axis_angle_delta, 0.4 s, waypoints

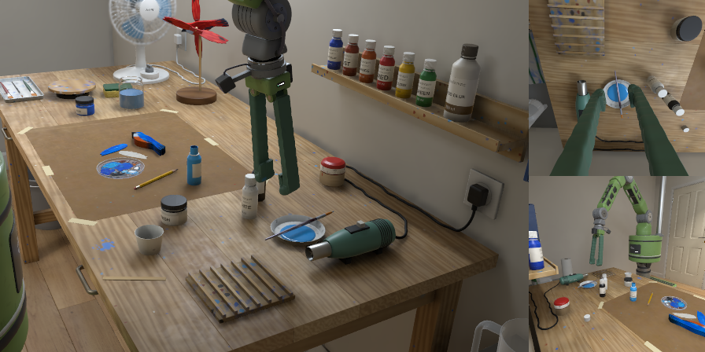R 701 93 152, 17 2 -99, -18 98 -1, 50. Camera 122 -788 641, 48 77 -42, 86 -51 5

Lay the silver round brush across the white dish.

done
